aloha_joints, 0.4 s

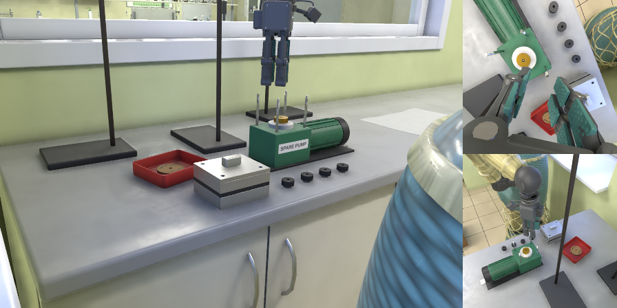R joints 163 25 20 102 -31 -71 161, 679 -261 207, 1 0 -100, -68 73 -1, 39. Torso joints 446. Camera 33 302 320, 77 -54 -32, -57 -82 2
[2.842, 0.441, 0.346, 1.773, -0.539, -1.248, 2.810, 0.35, 0.446]

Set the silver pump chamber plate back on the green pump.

[2.838, 0.427, 0.535, 1.881, -0.553, -1.238, 2.611, 0.89, 0.445]
